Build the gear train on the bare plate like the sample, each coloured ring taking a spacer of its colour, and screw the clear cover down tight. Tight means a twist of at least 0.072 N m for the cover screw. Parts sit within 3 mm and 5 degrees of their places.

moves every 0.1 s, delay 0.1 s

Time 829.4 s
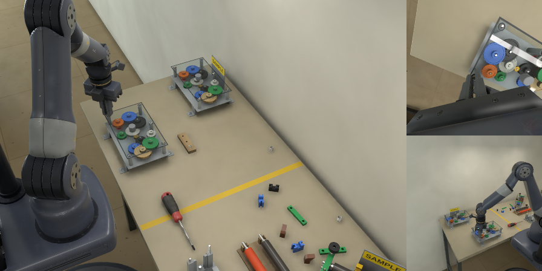C544 R420752536500600501590500455008e414630480

R500500497499552500500
R500500498500551500500
R499500498500551500500
R499500498499552500500
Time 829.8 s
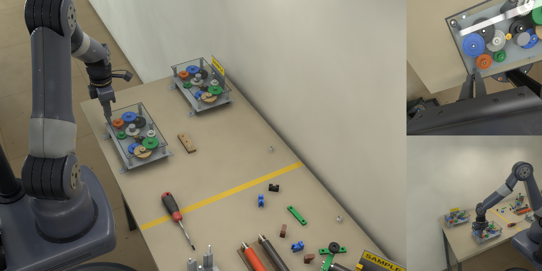C544 R420753536500600501532500405008e414630480

R499500498499552500500
R499500498500552500500
R499500498500552499500
R499500498500552499500
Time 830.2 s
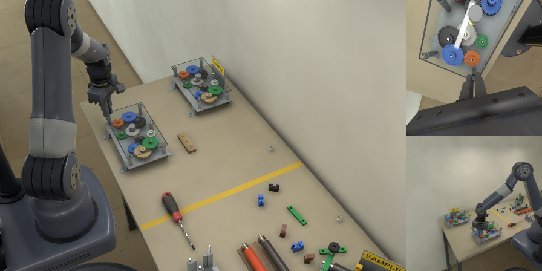C544 R420753536500600500455500411008e414630480

R499500498500551500500
R499500499500552500500
R500500499500548500510
R500500499500530500508
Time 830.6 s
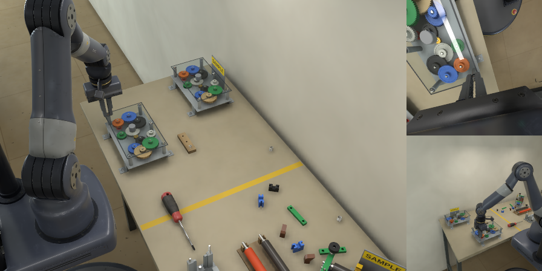C544 R420753536500600500405500469008e414630480

hold
hold
hold
hold
R500499499500477500500
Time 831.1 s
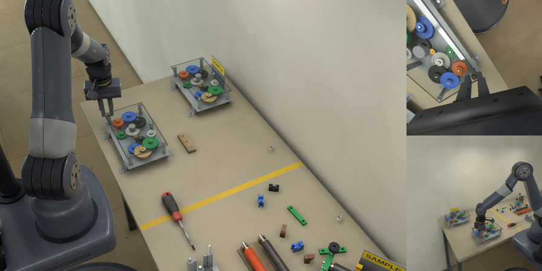C544 R420753536500600500401500485016e414630480

R500499499500454500500
R500499499500446501500
R500500499500445501500
R500500499500446501500
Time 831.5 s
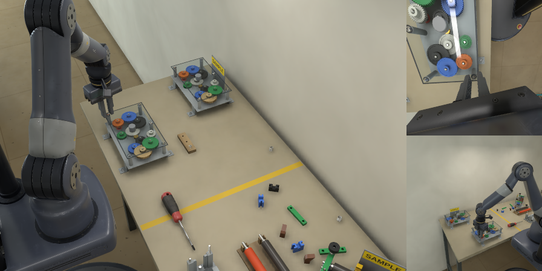C544 R420753536500600500430500428016e414630480

R500499499500446501500
R500499499501445500500
R500499499501446500500
R500500499500446501500
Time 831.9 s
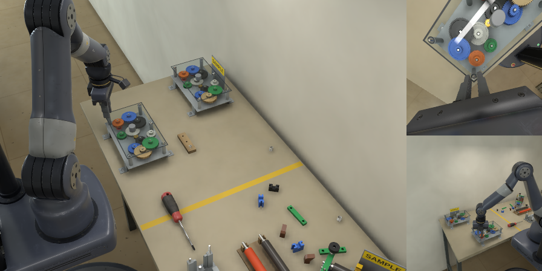C544 R420753536500600500505500400016e414630480

R501500500500445501500
R501499499500445500500
R500499499500446500500
R500499499500446500500
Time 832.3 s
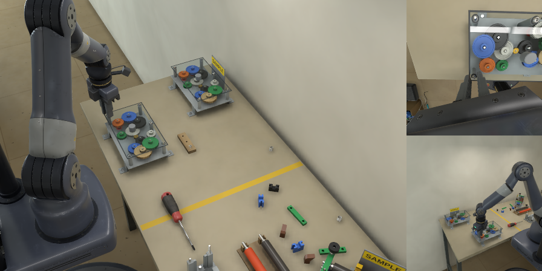C544 R420753536500600500577500436016e414630480

R500500499500446500500
R500500499500446501500
R500499499500446501500
R500499499500445500500
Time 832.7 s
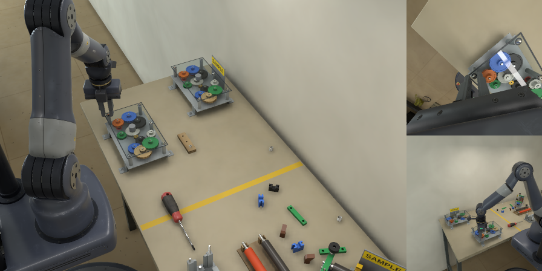C544 R420753536500600500599500513016e414630480

R500499499500445500500
R500500499500445500500
R501500499500446500500
R500499499500446501500
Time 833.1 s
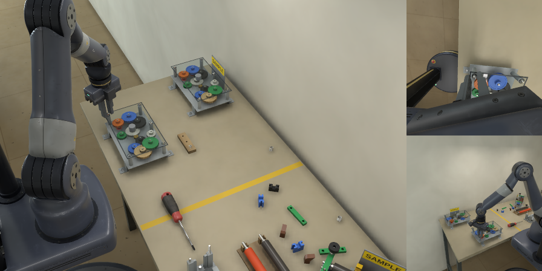C544 R420753536500600500557500582016e414630480

R500499499500446501500
R500499499500446500500
R500499499500445500500
R500499499500445501500
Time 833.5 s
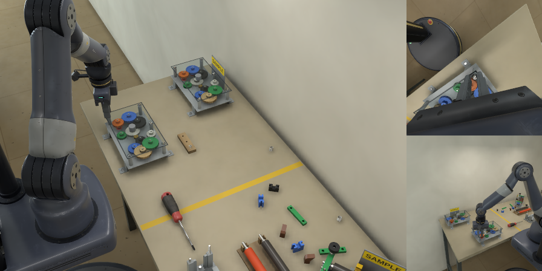C544 R420753536500600500478500597016e414630480

R501500499500446501500
R501500499501446500500
R500499499501449500500
R500499499500469500500
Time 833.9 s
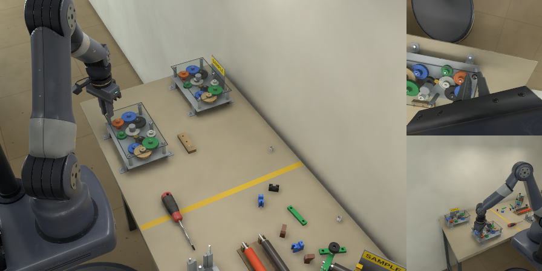C544 R420753536500600500414500550016e414630480

hold
hold
R500499499500500500484
hold
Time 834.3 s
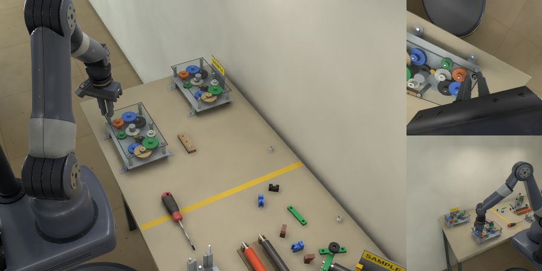C544 R420753536500600500406500534016e414630480

hold
hold
hold
hold
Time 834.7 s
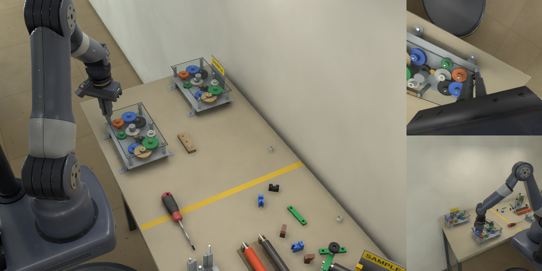C544 R420753536500600500406500533008e414630480

R500500499500523500500
R500500499500546500500
R500500499500553500500
R501500499500554500500
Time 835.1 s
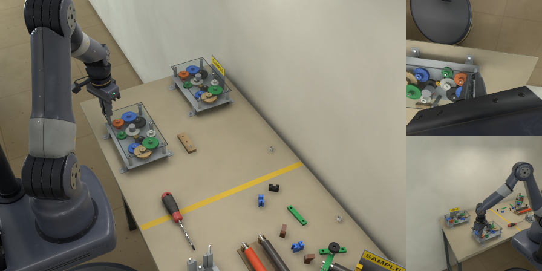C544 R420753536500600500429500571008e414630480

R501500499500554499500
R501500499500554499500
R501500498500555499500
R501500498500554499500
